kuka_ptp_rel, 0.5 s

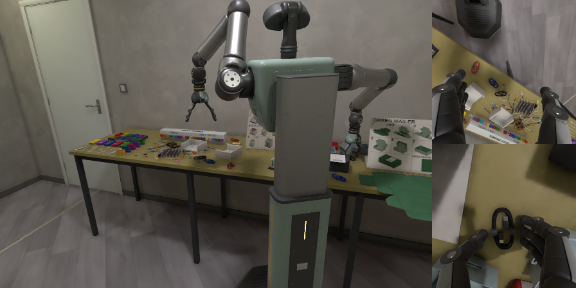R joints 83 74 -124 78 -50 6 15, 408 -600 22, 0 0 -100, 15 99 0, 57, tips 0 -38 145, 23 36 146, 0 36 147, -23 36 147. L joints 153 -17 146 132 32 28 81, 402 328 337, 0 1 -100, 0 100 1, 126, tips 0 76 145, 23 -74 147, 0 -74 147, -23 -74 147. Torso joints 826. Base. Camera -979 451 659, 94 -13 -32, -16 -99 -4

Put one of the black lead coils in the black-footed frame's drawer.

R: GRIP(42.4)
R: SET_thumb({thumb_x 0.0, thumb_y 6.6, thumb_z -0.6})
R: SET_index({index_x 0.0, index_y -3.8, index_z -0.6})
R: SET_middle({middle_x 0.0, middle_y -4.4, middle_z -0.5})
R: SET_ring({ring_x 0.0, ring_y -5.1, ring_z -0.5})
